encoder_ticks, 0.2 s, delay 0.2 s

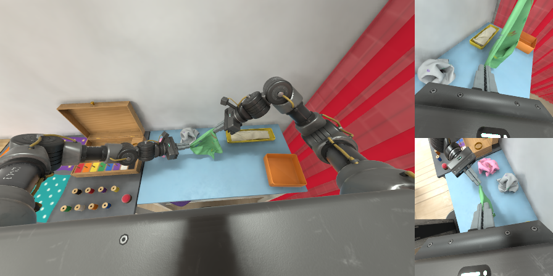R joints 50 29 -44 110 -83 -15 69, 493 -79 329, 12 62 -77, 98 -18 0, 2. L joints 61 37 -118 95 13 1 60, 499 71 189, 32 -84 -45, -94 -35 0, 3. Torso joints 916. Base. Head -5 57. Camera 120 -6 838, 54 -5 -84, -9 -100 0
2615,2381,1552,3298,1105,1874,2839,2,2747,2473,711,3134,2199,2064,2728,3,916,0,0,2048,1992,2697

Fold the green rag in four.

2616,2385,1558,3300,1106,1881,2837,0,2749,2476,707,3135,2191,2055,2728,0,916,0,0,2048,1994,2697
